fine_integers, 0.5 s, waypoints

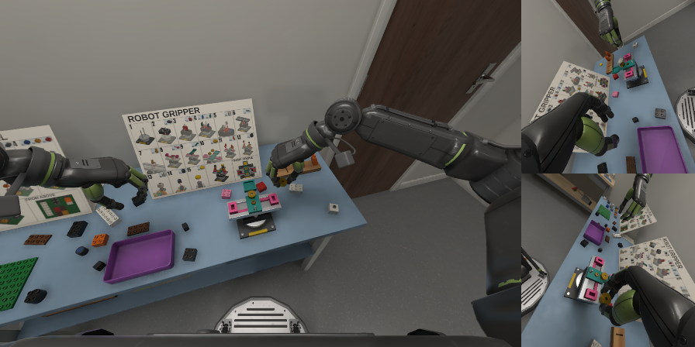R 425 -63 1001, 1 0 -100, -2 100 0, 14, tips 15 33 124, 25 63 125, 6 62 125, -10 42 56, -22 42 51. L 338 306 1038, 1 0 -100, -64 77 0, 31, tips 15 -24 124, 24 -70 126, 6 -70 125, -10 -40 66, -21 -39 59. Base. Head 0 49. Camera 100 1 1403, 66 0 -75, 0 -100 0
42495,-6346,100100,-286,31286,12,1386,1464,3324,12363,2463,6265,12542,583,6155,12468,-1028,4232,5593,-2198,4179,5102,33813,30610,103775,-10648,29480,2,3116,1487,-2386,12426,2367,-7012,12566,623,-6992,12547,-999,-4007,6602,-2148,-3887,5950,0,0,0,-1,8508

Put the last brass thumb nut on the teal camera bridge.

37994,1489,98376,-4082,31075,41,0,1805,6269,11091,2137,4477,11857,574,4833,11930,-1034,4290,5539,-2179,4173,5046,33807,30658,103725,-10650,29480,4,3136,1550,-2389,12458,2387,-7028,12568,621,-6987,12550,-1002,-4015,6609,-2106,-3935,5911,-9,12,1,-17,8499
